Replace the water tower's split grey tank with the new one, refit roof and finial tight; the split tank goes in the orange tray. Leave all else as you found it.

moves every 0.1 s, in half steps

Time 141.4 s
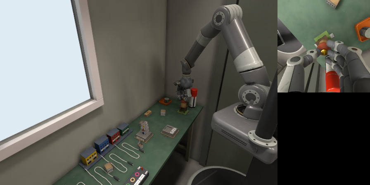C526 R586646517500600500479500598017t500480676i530516677m500520678r470516677e608505453

R499500502501604498500t500505498i500499500m500496499r500499500
R499500502501604498500t500507497m500495498
R500500500500604500500t500508497i500498499r500498499
R502500501500604500500t500508497m500495498r500498499
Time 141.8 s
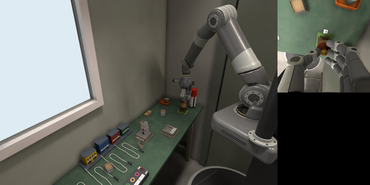C526 R585646517500600500556500583016t500480676i530515677m500520678r470515677e601506450

R502500501500604500500i500498500
R500500503501604498500t500509497m500494498r500498500
R502500501500604500500t500510497i500498500
R502500501500604500500t500509497
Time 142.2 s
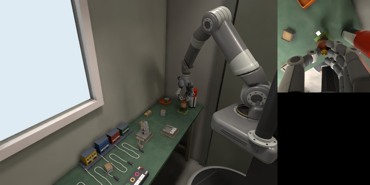C526 R585646517500600500598500518016t500481675i530513677m500520678r470513676e594508447

R504500501500604500500t500507498i500500499
R504500501500606500500t500505498i500501500m500495499r500501500
R504500501500606500500t500504499i500502501m500496499r500502501
R503500500498604499500t500503499i500502501r500503501
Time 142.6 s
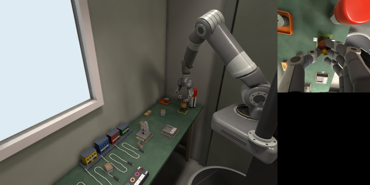C526 R585646518500600500581500441016t500481676i530514677m500520678r470514677e585512443

R503500500498604499500i500502501m500497499
R503500500500604500500t500502499
R504500498500604500500i500502500r500501500
R503500497500602500500r500501500
